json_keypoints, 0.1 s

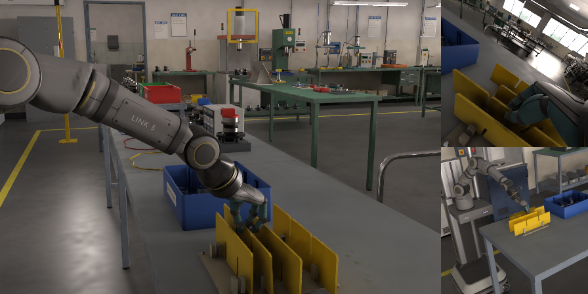R 586 246 78, 0 27 -96, 100 0 0, 1, tips 12 32 105, 18 46 106, 4 46 106. Base. Camera 317 -545 416, 26 94 -21, 96 -27 -1
{"arm": {"points": [586.3, 213.8, 193.8, 575.7, 246.2, 78.2, 596.7, 246.2, 78.2], "thumb": [12.4, 32.3, 105.1], "index": [18.2, 45.6, 106.4], "middle": [3.6, 46.1, 105.9]}, "base": [0.0, 0.0, 0.000]}

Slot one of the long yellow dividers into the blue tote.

{"arm": {"points": [586.1, 213.8, 218.1, 575.7, 246.1, 102.6, 596.2, 246.2, 102.6], "thumb": [13.4, 41.3, 101.1], "index": [17.0, 40.0, 103.2], "middle": [3.1, 44.4, 103.6]}}
